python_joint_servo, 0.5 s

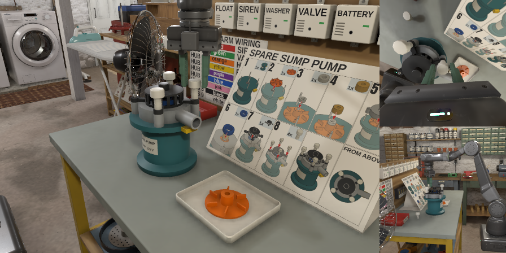R joints 12 31 60 0 89 -48, 576 -181 214, 0 0 -100, 58 -82 0, 36. Torso joints 382. Base. Camera 156 -691 396, 57 72 -41, 78 -62 -1
arm.servo_j([0.217, 0.547, 1.043, 0.000, 1.547, -0.832])
arm.gripper.move(0.036)
torso.move(0.382)
base.move(0.000, 0.000, 0.000)

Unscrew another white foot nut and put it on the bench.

arm.servo_j([0.221, 0.549, 1.040, 0.006, 1.550, 0.272])
